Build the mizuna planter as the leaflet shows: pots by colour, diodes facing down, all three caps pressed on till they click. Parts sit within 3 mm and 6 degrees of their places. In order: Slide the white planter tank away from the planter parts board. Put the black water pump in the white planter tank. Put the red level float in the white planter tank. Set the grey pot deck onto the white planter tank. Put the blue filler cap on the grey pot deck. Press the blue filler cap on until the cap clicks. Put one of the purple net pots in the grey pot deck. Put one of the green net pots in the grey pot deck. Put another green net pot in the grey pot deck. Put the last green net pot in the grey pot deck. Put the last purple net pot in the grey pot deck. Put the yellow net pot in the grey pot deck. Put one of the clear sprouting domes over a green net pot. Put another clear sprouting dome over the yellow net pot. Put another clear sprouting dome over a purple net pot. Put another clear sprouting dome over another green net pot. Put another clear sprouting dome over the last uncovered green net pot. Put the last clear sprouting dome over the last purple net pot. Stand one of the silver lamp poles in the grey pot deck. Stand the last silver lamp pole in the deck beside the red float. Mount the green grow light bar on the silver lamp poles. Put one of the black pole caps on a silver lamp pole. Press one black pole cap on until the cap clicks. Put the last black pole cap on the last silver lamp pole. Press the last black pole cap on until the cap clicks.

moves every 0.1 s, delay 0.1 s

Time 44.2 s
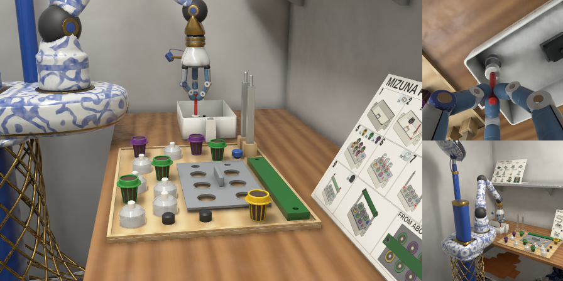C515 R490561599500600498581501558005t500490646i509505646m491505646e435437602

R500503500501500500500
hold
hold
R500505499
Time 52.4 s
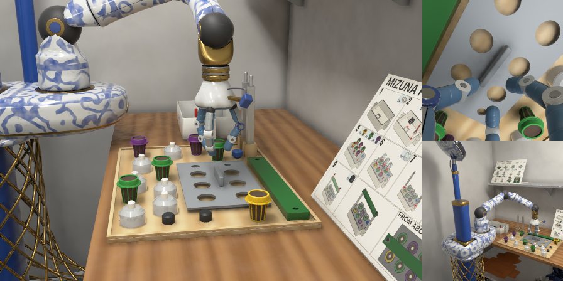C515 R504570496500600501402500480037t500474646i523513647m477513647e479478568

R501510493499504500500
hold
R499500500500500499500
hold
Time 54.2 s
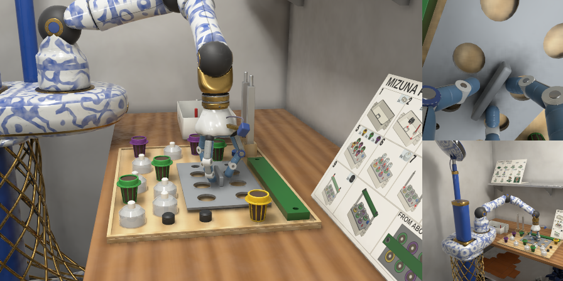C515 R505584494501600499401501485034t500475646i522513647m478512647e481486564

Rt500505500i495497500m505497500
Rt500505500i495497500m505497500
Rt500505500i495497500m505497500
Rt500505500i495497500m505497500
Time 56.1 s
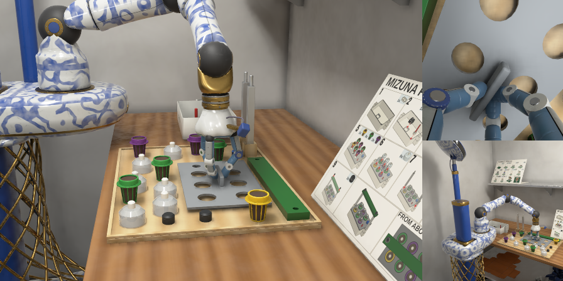C515 R505584494501600499401501485004t500484646i504504645m493505644e481486564

R500494500e500500503
R500488500
R499485500
R499484500
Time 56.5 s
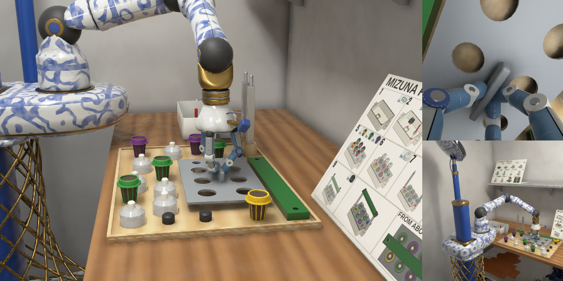C515 R505581494501600499401501485004t500484646i504504645m493505644e481486565

R500489500i480484483
hold
hold
hold
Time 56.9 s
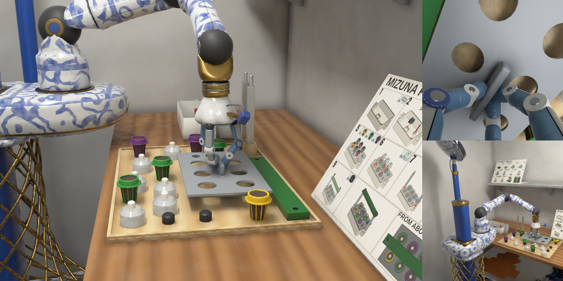C515 R505578494501600499401501485004t500484646i504504645m494504644e481483565

R499491500500498500500
R499482500500496500500
R499470502500492500500
R499462504500488501500e493480508
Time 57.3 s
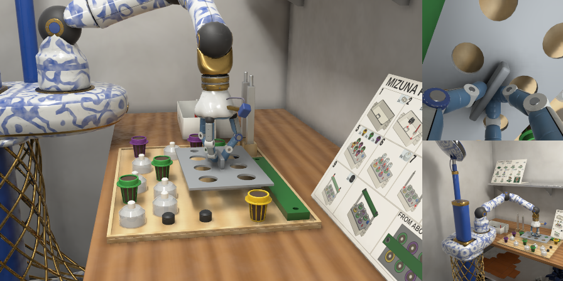C515 R504573494501600499402501481004t500484646i504504645m494504644e480481566

R499456507500484501500e491477511
R498453511500482501500
R497454514500481501500t500521488i481484484
R497457517500481501500
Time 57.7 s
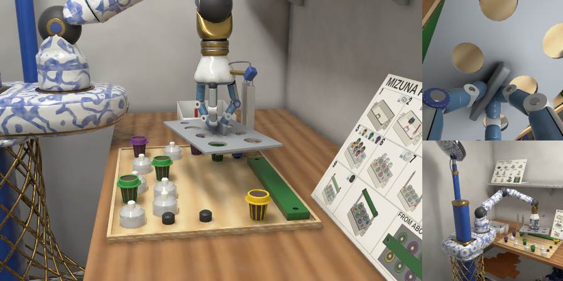C515 R504557497501600499408500461004t500484646i504504645m494504644e476470570

R497462520501480501500
R496464522501480501500t500520489i478485481e484477517
R495468524501480501500
R495471526500481501500
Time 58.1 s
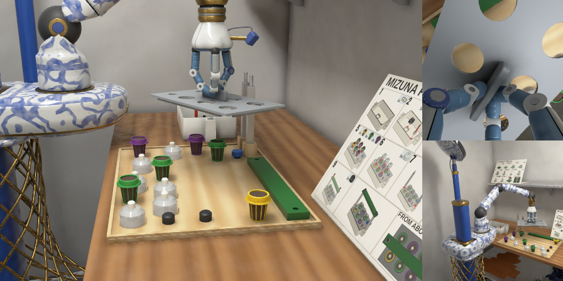C515 R502538506500600499425500434004t500484646i504504645m494504644e469459577

R495474528500481501500
R495477529501480501500
R495480530501480501500
R495483531500481501500
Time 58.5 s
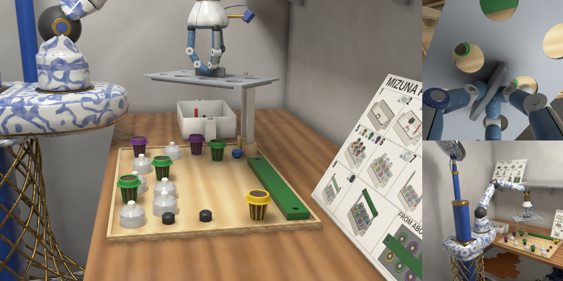C515 R500528518500600499448500415004t500484646i504504645m494504644e460449585

R494485533500481501500e477486519
R494487533501480501500
R495490533501480501500
R495491532501481501500
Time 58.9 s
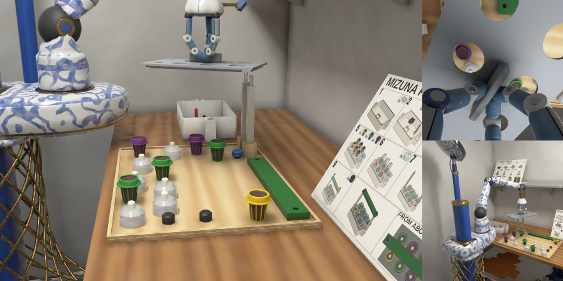C515 R498522532500600499474499403004t500484646i504504645m494504644e449443593

R495493533501481501500
R494495533501480501500
R494496533501480501500e476491510
R494497533501481500500
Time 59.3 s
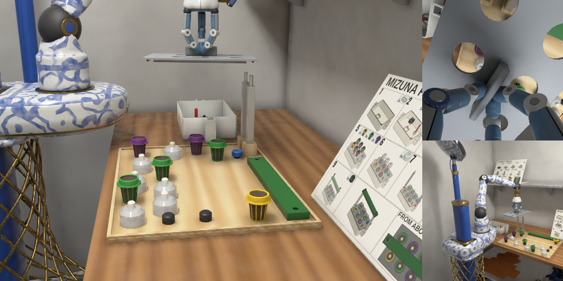C515 R495519546499600500503500400004t500484646i504504645m494504644e438437597

R494499533501481500500
R494499533501481501500
R495500533500481501500
R495502533500481501500
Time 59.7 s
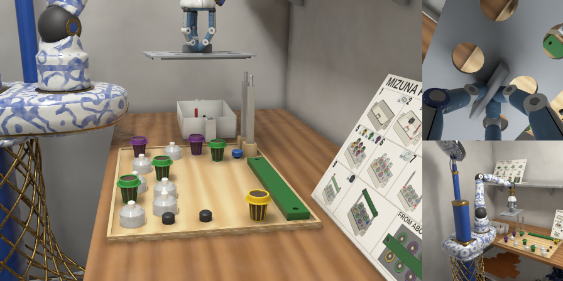C515 R493519560499600500531500405004t500484646i504504645m494504644e428433600

R494504533501481501500
R494504533501481501500
R494505534501480500500e486497502
R494506534501480500500
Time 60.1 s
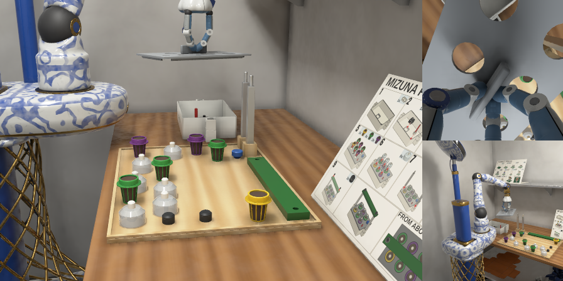C515 R490521574498600499557501418004t500484646i504504645m494504644e421431601

R494508533501481501500
R494509533502481501500
R494510534502481500500
R494511535501481500500
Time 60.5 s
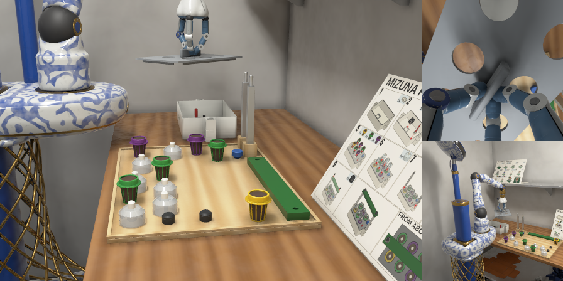C515 R488524587497600500576502435004t500484646i504504645m494504644e416430602

R494513535501481500500
R494514535501481500500
R493516535501481500500
R493519535501481501500e502507515
